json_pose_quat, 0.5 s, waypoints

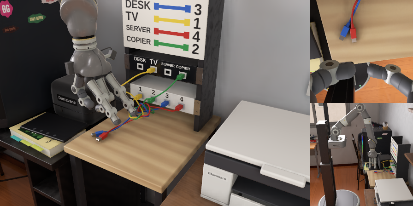R 470 -183 119, 0 -7 -100, -13 -99 7, 17, tips 0 -21 158, 30 125 157, 0 19 160, -30 124 157. Camera -58 -725 495, 76 49 -44, 54 -84 0
{"arm": {"position": [0.470, -0.183, 0.119], "rotation": [0.036, 0.997, -0.065, 0.003], "gripper": 0.017, "thumb": [0.000, -0.021, 0.158], "index": [0.030, 0.125, 0.157], "middle": [0.000, 0.019, 0.160], "ring": [-0.030, 0.124, 0.157]}}

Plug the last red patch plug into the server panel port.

{"arm": {"position": [0.477, -0.175, 0.032], "rotation": [0.047, 0.991, 0.124, 0.024], "thumb": [0.000, -0.022, 0.158]}}
